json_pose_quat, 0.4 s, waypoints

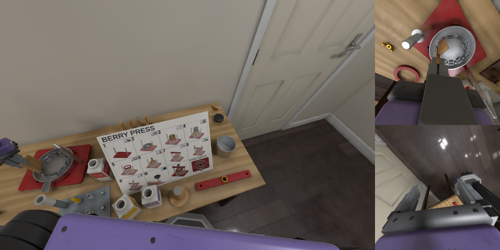R 450 -669 354, 0 0 -100, -100 6 0, 94. L 285 694 139, 0 0 -100, 76 -65 0, 8. Base. Head 6 54. Camera 123 8 722, 58 6 -81, 10 -100 0
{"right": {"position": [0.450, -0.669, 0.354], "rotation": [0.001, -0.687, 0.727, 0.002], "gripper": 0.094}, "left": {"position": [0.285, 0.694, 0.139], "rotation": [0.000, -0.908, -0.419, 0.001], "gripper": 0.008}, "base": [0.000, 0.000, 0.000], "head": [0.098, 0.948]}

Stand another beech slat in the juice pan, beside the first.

{"right": {"position": [0.450, -0.670, 0.354]}, "left": {"position": [0.284, 0.694, 0.137], "rotation": [0.001, -0.908, -0.419, 0.001], "gripper": 0.000}}
